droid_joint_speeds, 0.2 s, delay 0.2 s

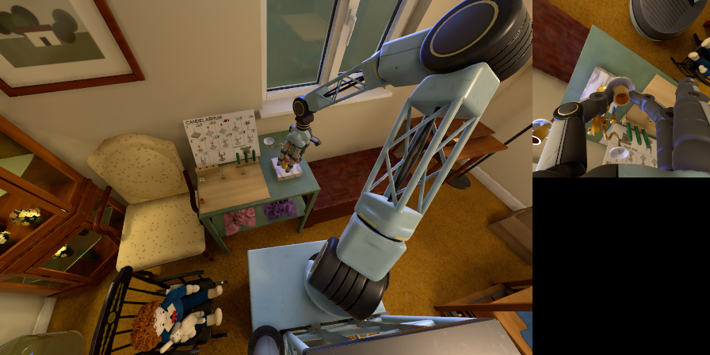R joints 43 39 49 115 -39 48 -97, 629 -43 1029, -6 1 -100, -59 81 4, 20, tips 0 -23 175, 30 103 174, 0 21 177, -30 98 175. Torso joints 599. Base. Head -7 54. Camera 12 193 1740, 58 -7 -81, -13 -99 0

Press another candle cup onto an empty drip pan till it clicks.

[0.00, 0.00, 0.00, 0.00, 0.01, 0.01, 0.00, 0.97, 0.000, 0.000, 0.000, 0.000, 0.000, 0.000, 0.000, 0.000, 0.000, 0.000, 0.000, 0.000, 0.000, 0.000, 0.000, 0.00, 0.00, 0.00]
